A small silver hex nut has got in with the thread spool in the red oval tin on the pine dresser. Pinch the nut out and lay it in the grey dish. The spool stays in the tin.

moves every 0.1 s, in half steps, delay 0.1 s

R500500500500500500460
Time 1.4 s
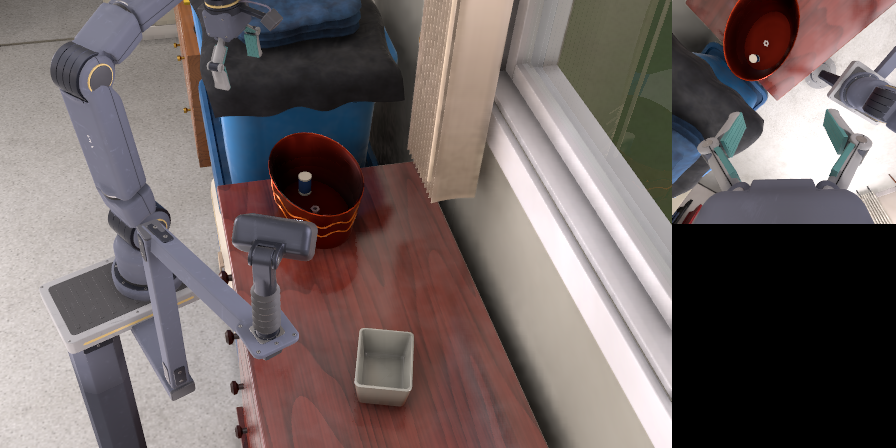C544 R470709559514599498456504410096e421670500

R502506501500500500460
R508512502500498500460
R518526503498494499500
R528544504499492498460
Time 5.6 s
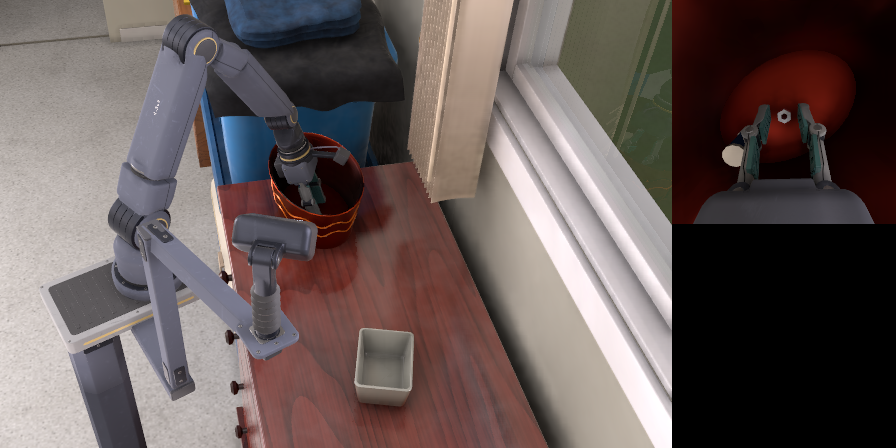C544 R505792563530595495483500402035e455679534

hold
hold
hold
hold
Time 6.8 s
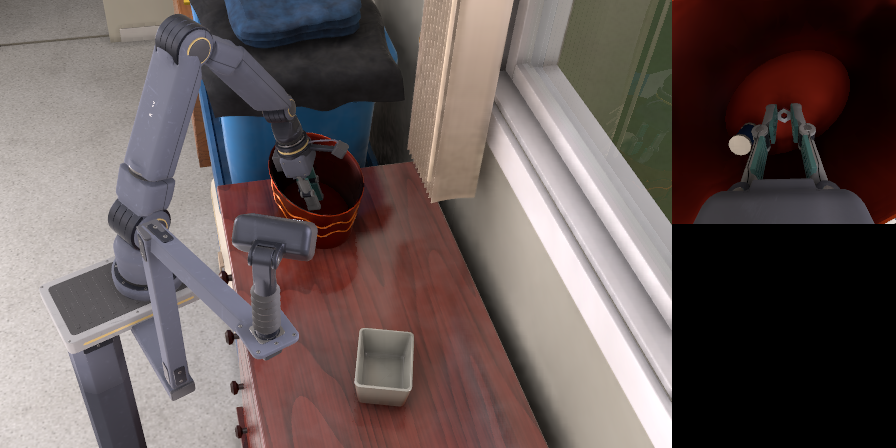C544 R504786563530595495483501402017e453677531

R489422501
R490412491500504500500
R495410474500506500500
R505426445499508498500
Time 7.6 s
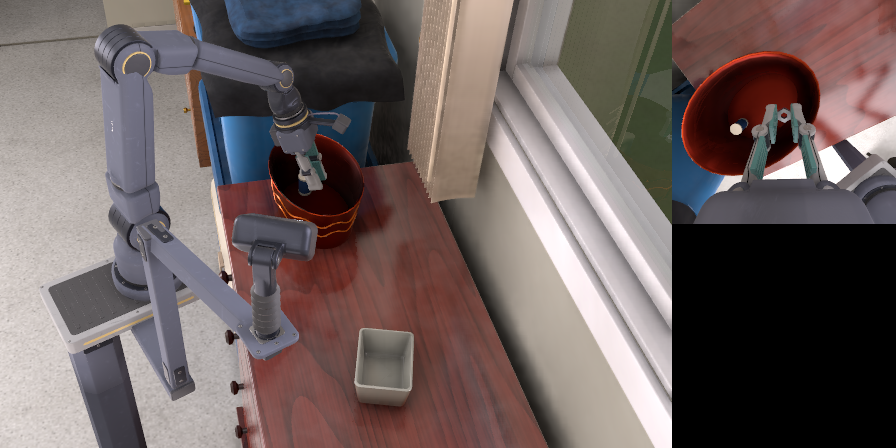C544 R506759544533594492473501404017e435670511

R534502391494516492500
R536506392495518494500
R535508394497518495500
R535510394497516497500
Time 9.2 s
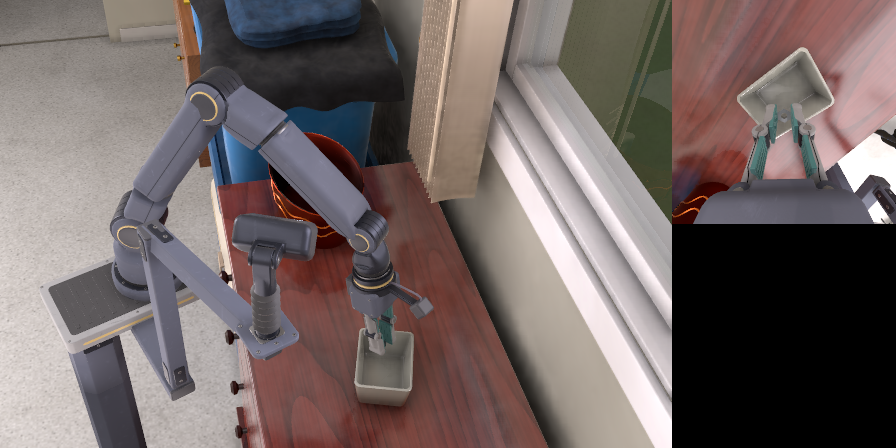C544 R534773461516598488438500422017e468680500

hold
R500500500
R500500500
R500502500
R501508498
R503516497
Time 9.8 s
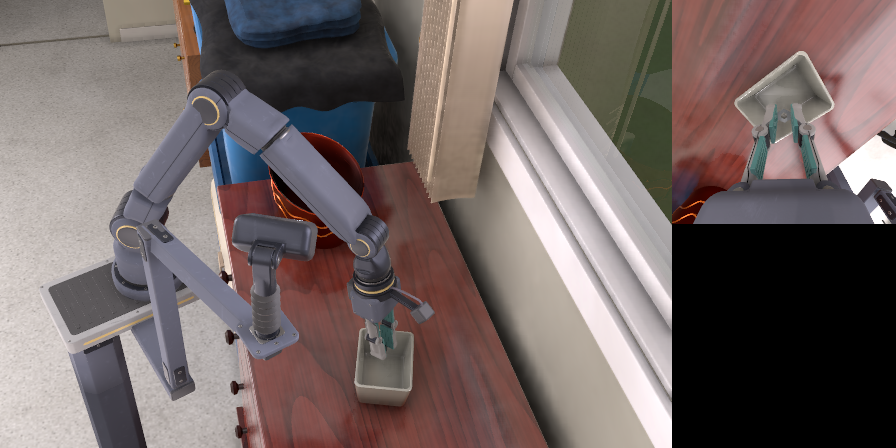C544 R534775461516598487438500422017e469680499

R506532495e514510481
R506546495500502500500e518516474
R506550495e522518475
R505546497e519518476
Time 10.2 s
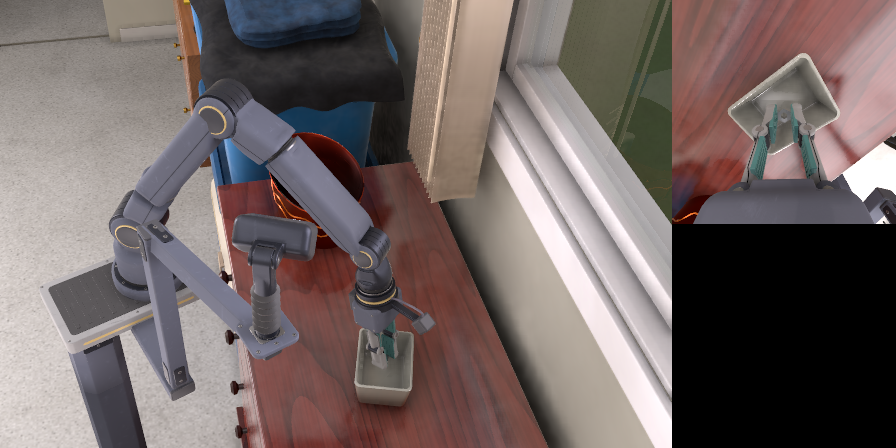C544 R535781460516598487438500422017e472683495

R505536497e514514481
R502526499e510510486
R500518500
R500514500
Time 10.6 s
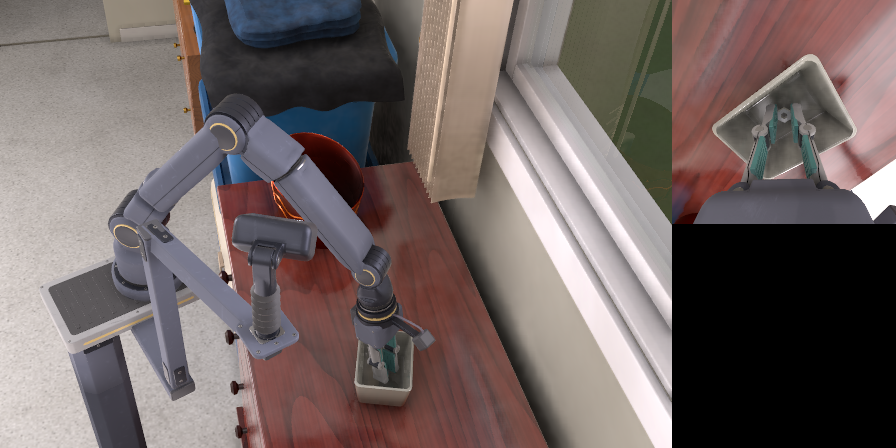C544 R536790459516598487437500422017e476686491

hold
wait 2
R500500500500500500513
hold
hold
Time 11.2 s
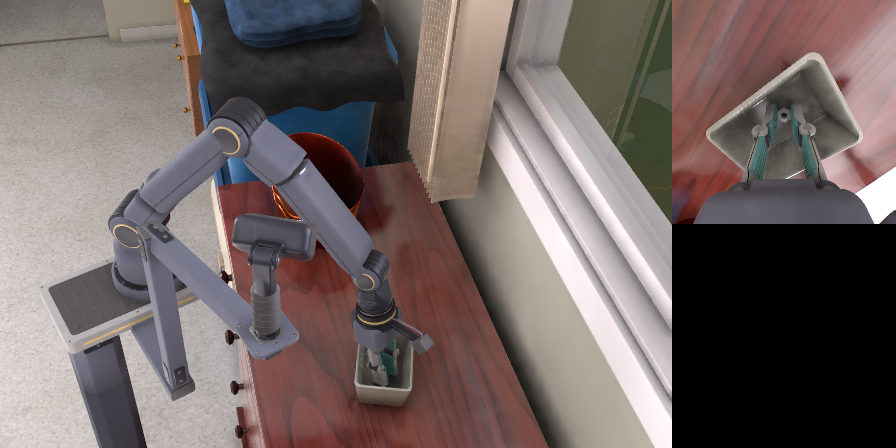C544 R536791459516598487437500422017e476686491

hold
hold
hold
hold
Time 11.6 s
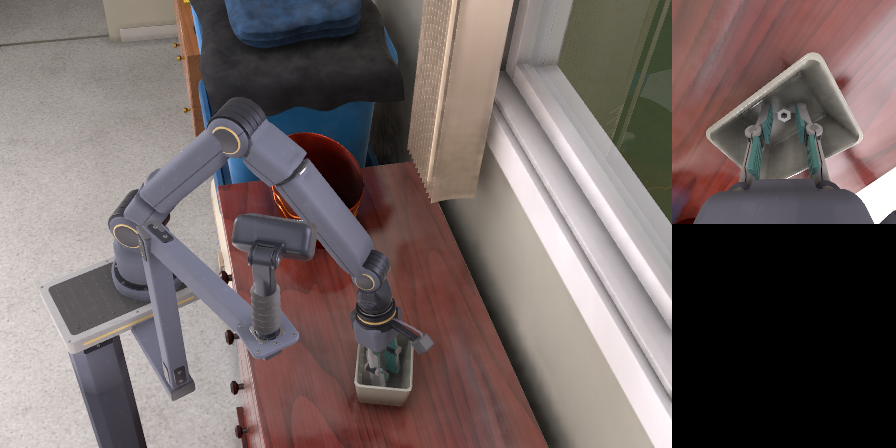C544 R536791459516598487437500422030e476686491

hold
R500496500
R498488499
R498476501
R498468501
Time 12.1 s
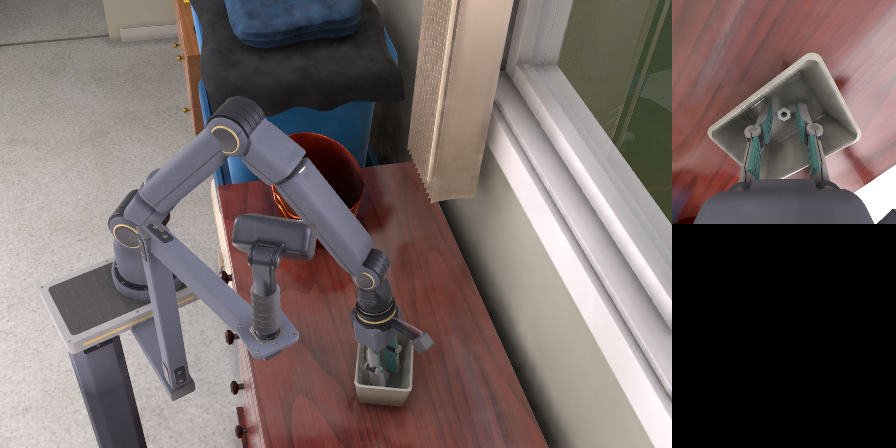C544 R536790459516598487437500422030e476686491

R497456503
R494440505
R492424506
R490410507
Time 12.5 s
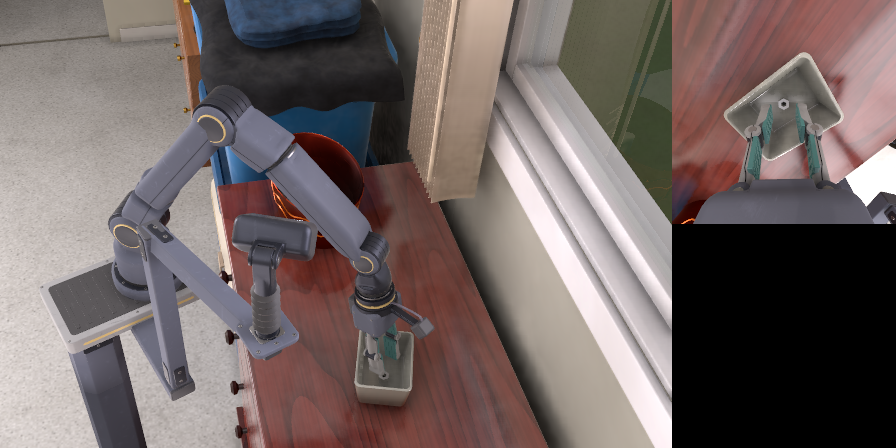C544 R535780460517598487437500422030e470682493

R489410509
R491420510
R491440508
R494460505
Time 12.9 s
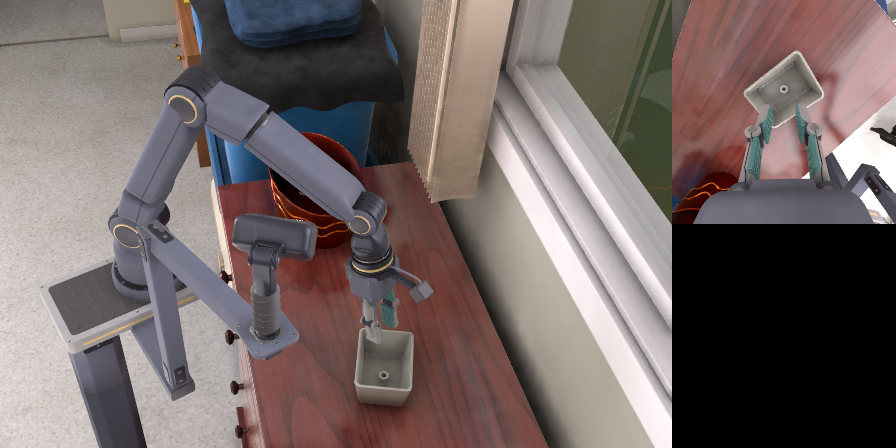C544 R533761462517598487437500422030e460676496

R497480503
R499492502
hold
hold
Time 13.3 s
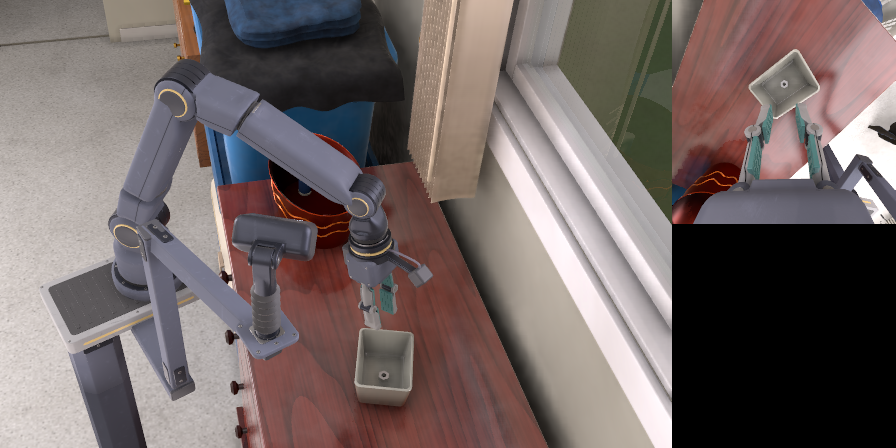C544 R532756463516598487437500422030e458675497

hold
hold
hold
hold
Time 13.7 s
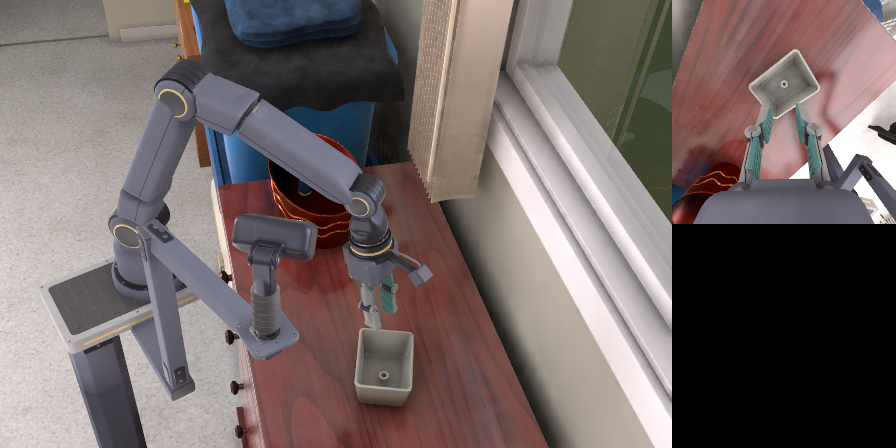C544 R532756463516598487437500422030e458675497

hold
hold
hold
hold
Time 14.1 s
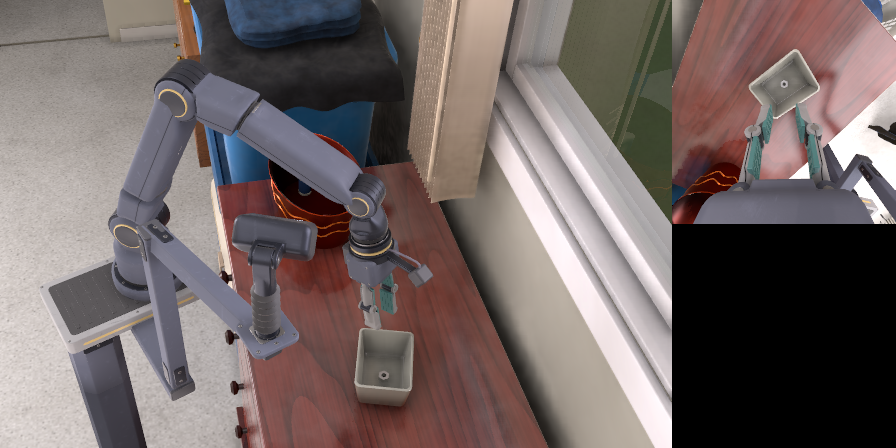C544 R532756463516598487437500422030e458675497

done
